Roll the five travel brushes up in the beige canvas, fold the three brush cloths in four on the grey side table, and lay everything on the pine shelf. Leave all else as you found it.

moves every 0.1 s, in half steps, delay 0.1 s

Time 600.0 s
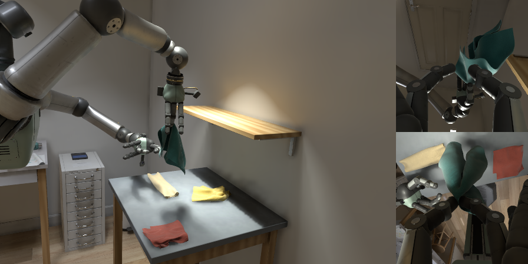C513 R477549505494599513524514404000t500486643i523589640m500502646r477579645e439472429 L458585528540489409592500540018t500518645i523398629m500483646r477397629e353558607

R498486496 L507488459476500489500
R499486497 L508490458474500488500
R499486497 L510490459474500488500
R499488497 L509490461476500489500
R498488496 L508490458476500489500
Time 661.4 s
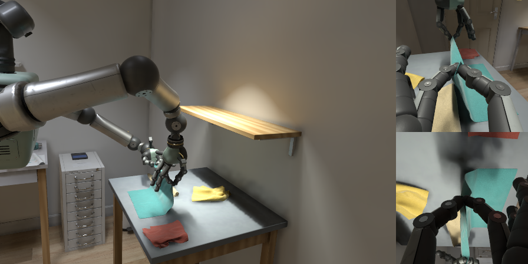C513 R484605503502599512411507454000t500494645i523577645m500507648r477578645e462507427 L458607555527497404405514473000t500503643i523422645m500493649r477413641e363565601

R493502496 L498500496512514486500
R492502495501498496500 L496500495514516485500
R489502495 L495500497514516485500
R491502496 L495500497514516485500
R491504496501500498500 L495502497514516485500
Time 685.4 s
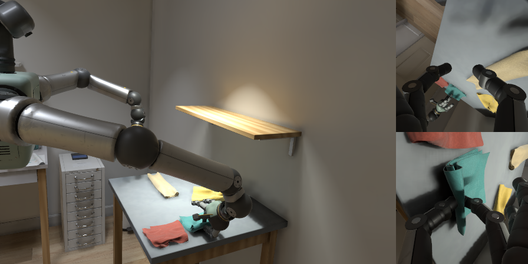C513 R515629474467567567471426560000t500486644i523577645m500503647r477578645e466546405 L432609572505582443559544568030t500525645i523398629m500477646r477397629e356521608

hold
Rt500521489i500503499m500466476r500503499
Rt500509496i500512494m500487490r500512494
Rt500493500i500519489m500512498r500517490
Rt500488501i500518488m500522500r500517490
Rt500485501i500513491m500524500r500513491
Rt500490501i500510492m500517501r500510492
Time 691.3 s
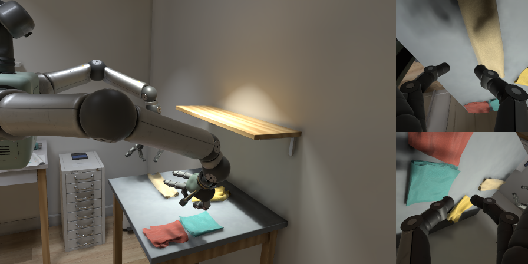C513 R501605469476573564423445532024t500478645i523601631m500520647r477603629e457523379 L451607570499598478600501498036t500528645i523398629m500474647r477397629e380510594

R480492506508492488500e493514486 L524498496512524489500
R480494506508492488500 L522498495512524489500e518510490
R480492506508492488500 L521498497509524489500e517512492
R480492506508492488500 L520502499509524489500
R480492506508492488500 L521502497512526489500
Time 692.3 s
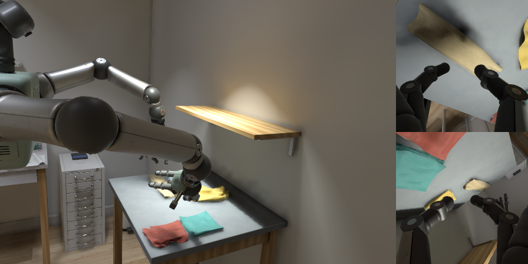C513 R491602472481568571409461512024t500478645i523601631m500520647r477603629e452526369 L465609568513599497586487450036t500528645i523398629m500474647r477397629e388508588

R478494507506490487500 L524506496512530489500
R480492506506490487500 L525508498512530489500
R480492506508492488500 L528508497513530487500
R480494506508492488500 L528508497513530487500
R480494506508492488500 L528510497512530489500
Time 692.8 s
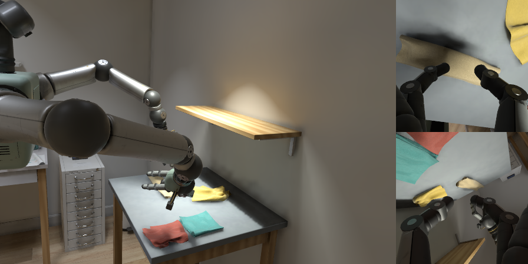C513 R486601474483565574404472502024t500478645i523601631m500520647r477603629e449527365 L473611568524597503566486426036t500528645i523398629m500474647r477397629e390510586

R480494506509492487500 L532510499512528489500
R480494506509492487500 L534510499512528489500e515518491
R480494506508492488500 L534512499512528489500e515528495
R481492507508492488500 L537514498512528489500e517526492
R481492507506492487500 L542512499512528489500e520522487
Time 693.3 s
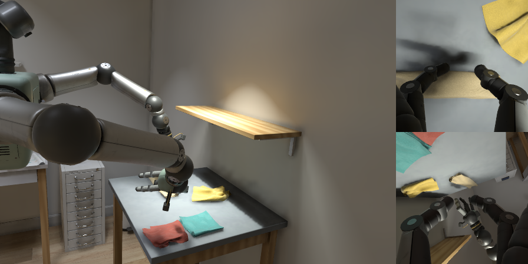C513 R481600475485561578402484493024t500478645i523601631m500520647r477603629e446528361 L483614567535594507542491410036t500528645i523398629m500474647r477397629e393513584

R480494506505492489500 L546514499512526489500e520528487
R480494506507492490500 L557518501512526489500e525540483
R481494507507492490500 L563522503511524490500
R482494505507494490500 L567524503508522491500
R485494505505494492500 L564522504508520491500
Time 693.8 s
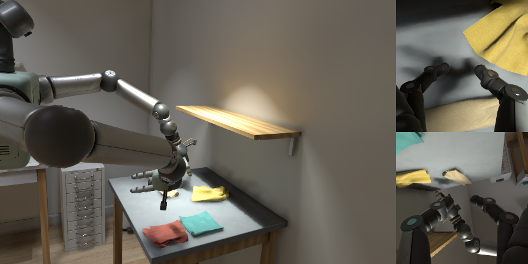C513 R477598477485558580401495486024t500478645i523601631m500520647r477603629e445529359 L499620567545589506518498402036t500528645i523398629m500474647r477397629e400521579

R486494503504494493500 L553518503507516493500
R492496502503496495500 L535512501504512493500
L516506501
R496498502 L503500502
hold
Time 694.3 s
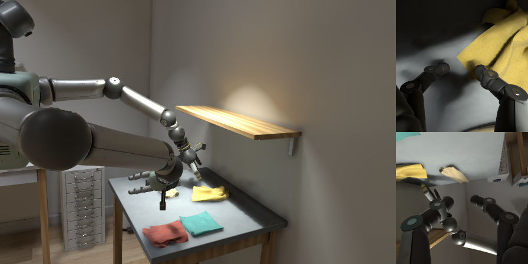C513 R475598477485556581402500482024t500478645i523601631m500520647r477603629e444530358 L510624567549587505507502400036t500528645i523398629m500474647r477397629e406528572

hold
R497498501
hold
L496498502
L495498504
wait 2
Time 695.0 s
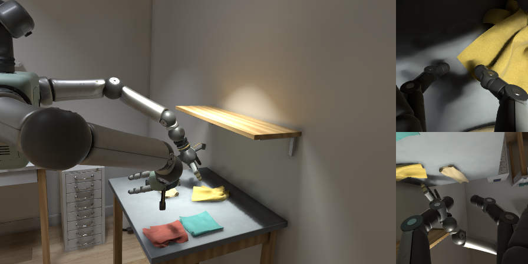C513 R475598477485556581402499482024t500478645i523601631m500520647r477603629e444530358 L510624568550587505507501400036t500528645i523398629m500474647r477397629e406528572

hold
L501502498
L507508497
L510514495
L513518494
L511518498503500499500
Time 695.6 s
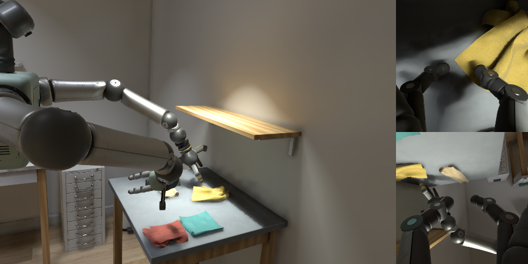C513 R475598477485556581402499482024t500478645i523601631m500520647r477603629e444530358 L512626567550587505507501400036t500528645i523398629m500474647r477397629e407530570

L508520498
L507518500
L504518501
L502514504
L501508503
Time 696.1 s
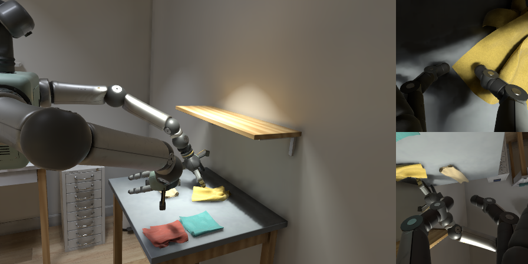C513 R475598477485556581402499482024t500478645i523601631m500520647r477603629e444530358 L515632567549587506507503400036t500528645i523398629m500474647r477397629e410536565

L497504501
hold
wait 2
L497498501
L497500501
L497502501
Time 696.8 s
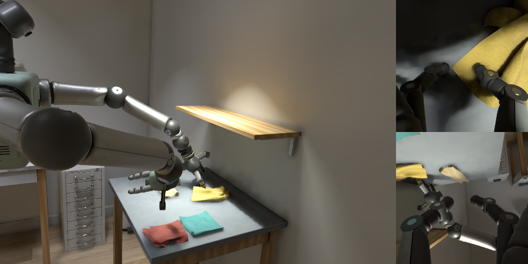C513 R475598477485556581402499482024t500478645i523601631m500520647r477603629e444530358 L516633567550587506507503400036t500528645i523398629m500474647r477397629e410537565

L497502501
L497502501
hold
L496500502
L496500502
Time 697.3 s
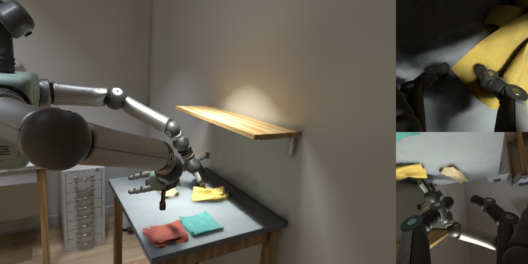C513 R475598477485556581402499482024t500478645i523601631m500520647r477603629e444530358 L516634567550587506507502400036t500528645i523398629m500474647r477397629e411538564

L497502501
L496502499
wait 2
L496502502
L496504502496500499500
L496504502493500500500
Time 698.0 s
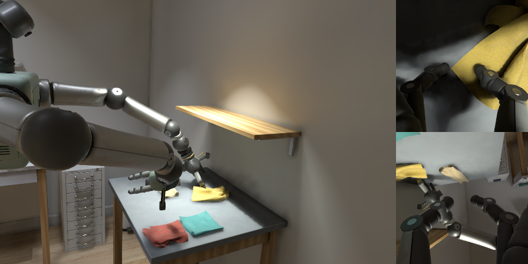C513 R475598477485556581402499482024t500478645i523601631m500520647r477603629e444530358 L516634567550587505507502400036t500528645i523398629m500474647r477397629e411538564

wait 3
L496504499
hold
Lt500500501
hold
hold
Lt500497500m500503500
Lt500495500m500504500
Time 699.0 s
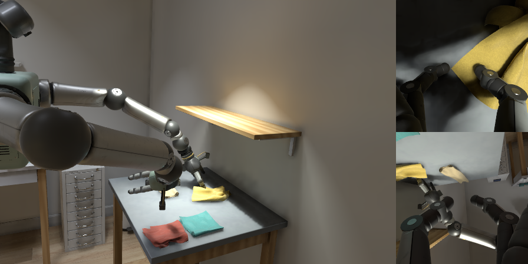C513 R475598477485556581402499482024t500478645i523601631m500520647r477603629e444530358 L516634567550587503507499400035t500527645i523398629m500474646r477397629e410539565

Lt500494500m500504500
Lm500504500
Lt500494500m500504500
Lt500494499m500504500
Lm500504500
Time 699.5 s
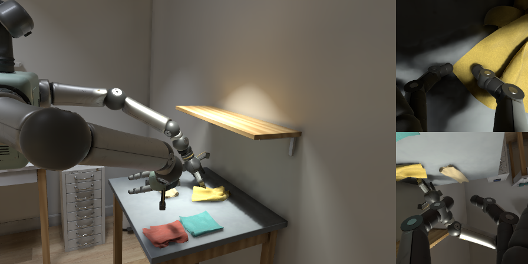C513 R475598477485556581402499482024t500478645i523601631m500520647r477603629e444530358 L516634566550587502507498400025t500523645i523398629m500480646r477397629e410539565

Lt500494499m500504500
Lt500495500m500504500
Lm500504500
Lt500496500m500504500
Lt500495500m500504500
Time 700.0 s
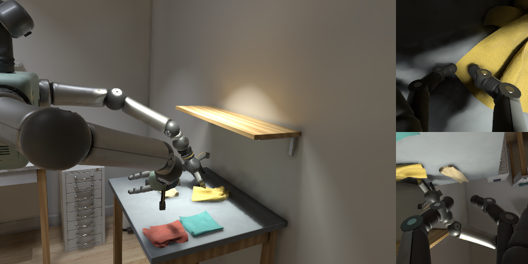C513 R475598477485556581402499482024t500478645i523601631m500520647r477603629e444530358 L516634566550587502507499400015t500518645i523398629m500485646r477397629e410539565

Lt500495500m500504500
Lt500495500m500505500
Lt500495500m500505500
Lt500495500m500505500
Lt500495500m500505500
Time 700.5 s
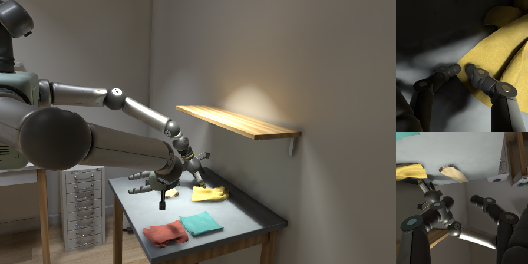C513 R475598477485556581402499482024t500478645i523601631m500520647r477603629e444530358 L516634566550587502507499400005t500514645i523398629m500491647r477397629e410539565

L496504502t500495500m500505500
Lt500494500m500505500
Lt500494500m500505500
Lt500494499
Lt500493499m500505499
Lt500493497m500511495r500501501
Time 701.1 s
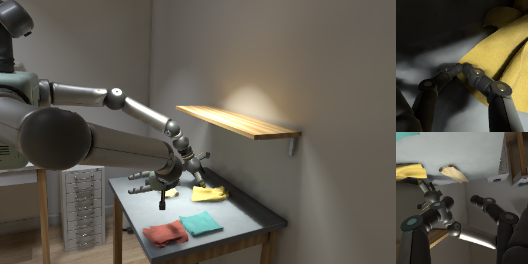C513 R475598477485556581402499482024t500478645i523601631m500520647r477603629e444530358 L516634566550587503507499400000t500508646i523398629m500495648r477397629e410539565

Lt500483491i500503503m500525485r500505504
L493504503t500475485i500506505m500538474r500506505
L494504501t500473483i500506505m500540470r500506505
Li500506505r500506505
Li500506505r500506505
Li500507505r500507505
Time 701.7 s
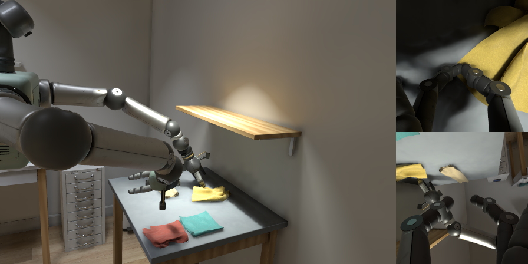C513 R475598477485556581402499482024t500478645i523601631m500520647r477603629e444530358 L516634567550587503507499400000t500506645i523404635m500496648r477405635e410539565

L494504501i500507505r500507504
Li500507504r500506504
Li500507504r500507504
Li500506503r500507504
Li500506503r500507504
Li500506503r500507504
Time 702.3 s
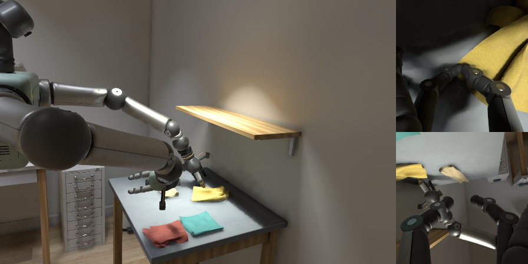C513 R475598477485556581402499482024t500478645i523601631m500520647r477603629e444530358 L516634567550587503507500400000t500506645i523415642m500496648r477410639e410539565

Li500505503
Li500504502r500507504
hold
hold
L494486498t500478487i500498499m500535475r500505503
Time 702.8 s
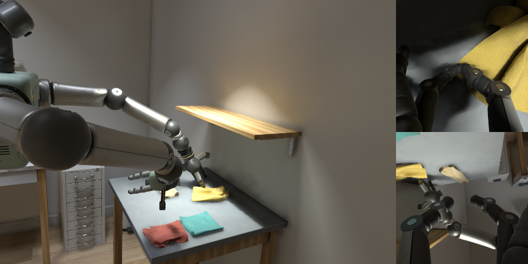C513 R475598477485556581402499482024t500478645i523601631m500520647r477603629e444530358 L516634567550587504507500400000t500506645i523422645m500496648r477411639e410539565

L492474495t500495495i500488493m500514489r500497498
L487466494t500514500i500481488m500488498r500487491
L483464494t500521500i500484490m500478499r500487491
L484468492500504500500i500487491m500479501r500488491
L482480488500508500500i500492494
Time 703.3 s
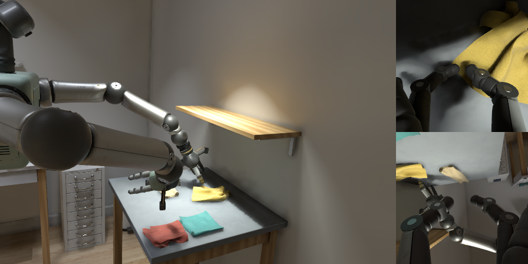C513 R475598477485556581402499482024t500478645i523601631m500520647r477603629e444530358 L513627566550587503507499400016t500518645i523406635m500484646r477403634e408533569

L482488484502512501500i500493495
L483490479502514501500
L485490476502518501500
L484492473503522502500
L483494472503524502500
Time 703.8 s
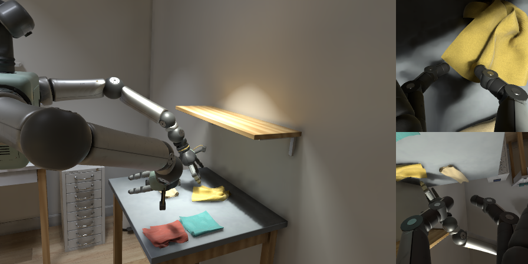C513 R475598477485556581402499482024t500478645i523601631m500520647r477603629e444530358 L509624560549587498493501400036t500527645i523397629m500474647r477398629e406528572

L484494473503524502500
L488496478503518502500
L490498482502514501500
L494498491
L496498499500502500500
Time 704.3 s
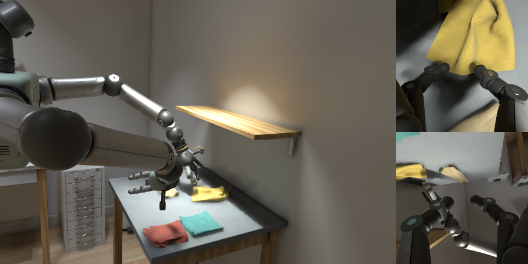C513 R475598477485556581402499482024t500478645i523601631m500520647r477603629e444530358 L507624554547588492476504403036t500528645i523397629m500474647r477398629e406525572

hold
hold
L500506500
L503514499
L503522499503500499500
L504526501
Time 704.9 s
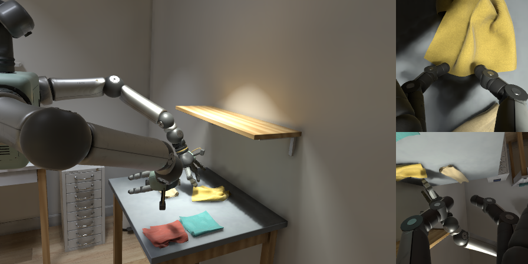C513 R475598477485556581402499482024t500478645i523601631m500520647r477603629e444530358 L507626553547588492476504403036t500528645i523397629m500474647r477398629e406526571

L504526501
L504522501
L502516501
L500510500
L498506499
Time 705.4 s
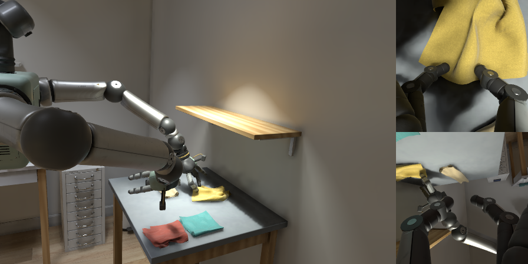C513 R475598477485556581402499482024t500478645i523601631m500520647r477603629e444530358 L509632553547588493476505403036t500528645i523397629m500474647r477398629e408531568

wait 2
Lt500498500m500502500
Lt500495500m500505500
hold
Lt500495500m500505500
Lt500495500m500505500
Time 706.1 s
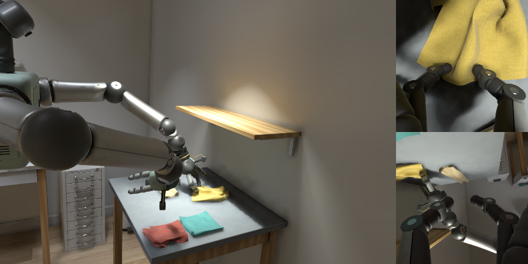C513 R475598477485556581402499482024t500478645i523601631m500520647r477603629e444530358 L509633553547588493476505403028t500524645i523397629m500478647r477398629e409532568

Lt500495500m500505500
Lt500495500m500505500
Lt500495500m500505500
Lt500495500m500505500
Lt500495500m500505500
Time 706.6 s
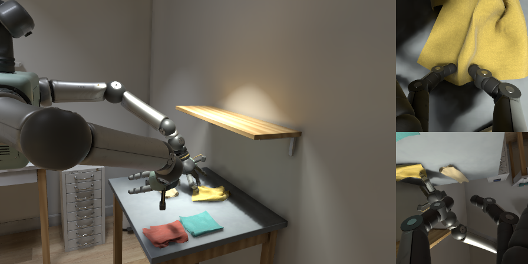C513 R475598477485556581402499482024t500478645i523601631m500520647r477603629e444530358 L509633553547588493476505403015t500517645i523397629m500485647r477398629e409532568

Lt500495500m500505500
Lt500495500m500505500
Lt500495500m500505500
Lt500495500m500505500
Lt500495500m500506500
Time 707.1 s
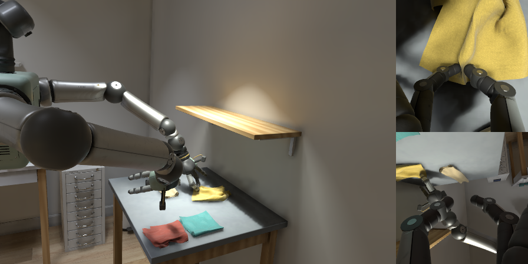C513 R475598477485556581402499482024t500478645i523601631m500520647r477603629e444530358 L509633553547588493476505403002t500511645i523397629m500492647r477398629e409532568

Lt500495500m500506500
Lt500494499m500507499
Lt500497499m500504498
Lt500487494i500502502m500519490r500501501
Lt500478488i500505504m500533480r500504504
Lt500472483i500506505m500542470r500507506
Li500506505r500508506
Li500506505r500507505
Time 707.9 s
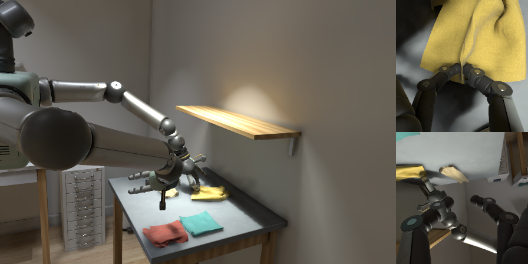C513 R475598477485556581402499482024t500478645i523601631m500520647r477603629e444530358 L509633553547588493476505403000t500509646i523401633m500493648r477401632e409532568

Li500506505m500541471r500506505
Li500507505r500507504
Lr500507504
Lr500507504
Li500503502r500507504
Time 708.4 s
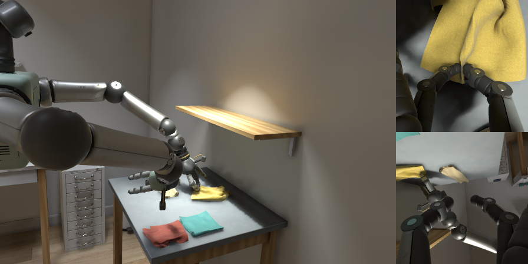C513 R475598477485556581402499482024t500478645i523601631m500520647r477603629e444530358 L509633553547588493476505403000t500509646i523410639m500493648r477412640e409532568

Li500503502r500507504
hold
hold
Lr500502501
hold
hold
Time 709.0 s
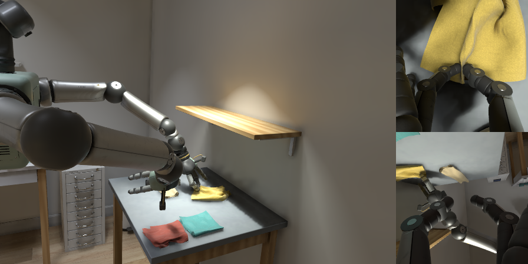C513 R475598477485556581402499482024t500478645i523601631m500520647r477603629e444530358 L509633553547588493476505403000t500509646i523414642m500493648r477421645e409532568

Lr500501500
hold
Lr500501500
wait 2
L488484492499498502500
L478466483499494502500
L467450474496490502500
L463444469492488505500
L466446468491484506500
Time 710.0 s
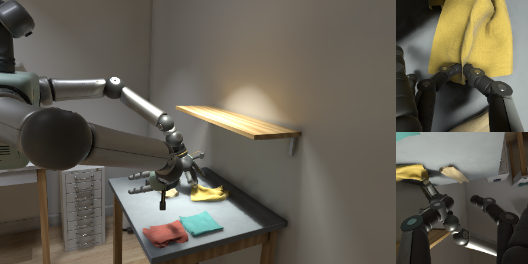C513 R475598477485556581402499482024t500478645i523601631m500520647r477603629e444530358 L505627550546589494480504402000t500509646i523414642m500493648r477422645e407526570

L468454472491482506500
L471458471490480508500
L474460474489476510500
L476460475487474508500
L474464474486474510500
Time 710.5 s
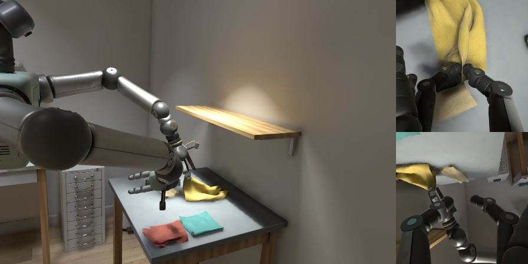C513 R475598477485556581402499482024t500478645i523601631m500520647r477603629e444530358 L497615541541591494498494400000t500509646i523414642m500493648r477422645e404517573

L476464475486472510500
L479466477486472510500
L482466481486472510500
L480466482488472511500
L481466485488474511500
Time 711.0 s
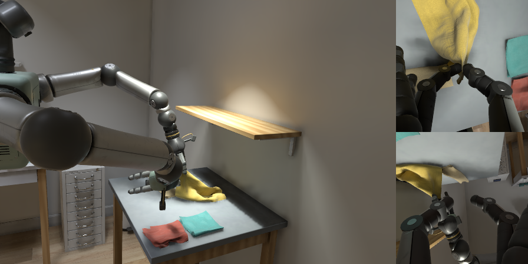C513 R475598477485556581402499482024t500478645i523601631m500520647r477603629e444530358 L492605535535593492525482405000t500509646i523414642m500493648r477422645e403513573

L483464486487476508500
L485462490487474508500
L487462491487474508500
L488464492487474508500
L488464492487474508500
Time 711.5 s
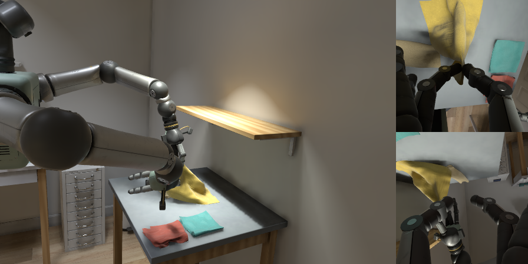C513 R475598477485556581402499482024t500478645i523601631m500520647r477603629e444530358 L488596531529595489550475417000t500509646i523414642m500493648r477422645e402510572

L488464492489474510500
L488464492488474511500
L490464493487474508500
L490464493487474508500
L489464495487476508500
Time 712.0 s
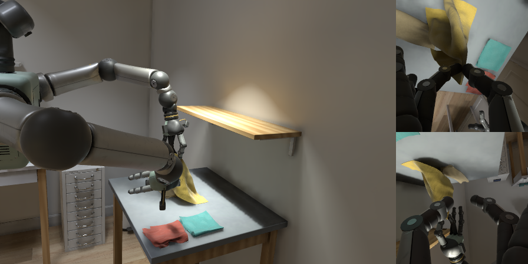C513 R475598477485556581402499482024t500478645i523601631m500520647r477603629e444530358 L485586529523596484571472435000t500509646i523414642m500493648r477422645e401508572

L489464495487476508500
L488466497487474508500
L486466496489474510500
L486466496488474511500e494480494
L486464496487476508500e492472495
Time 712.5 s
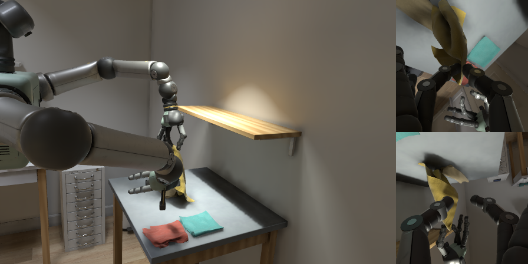C513 R475598477485556581402499482024t500478645i523601631m500520647r477603629e444530358 L483577527520596479586473457000t500509646i523414642m500493648r477422645e400506573

L485464497487476508500
L484466499489476510500
L483466501489476510500e491488503
L482466502487474508500e486482507
L482466505487474508500e485486509
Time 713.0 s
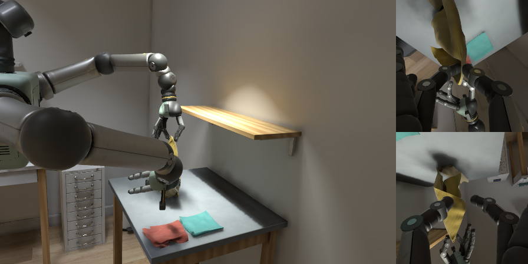C513 R475598477485556581402499482024t500478645i523601631m500520647r477603629e444530358 L479568526517595472596478482000t500509645i523414642m500493648r477422645e397501574

L480466506487474508500e483488511
L478468507487474508500e481488514
L477468509487474508500e479490517
L473472509486474510500
L471474512487476508500
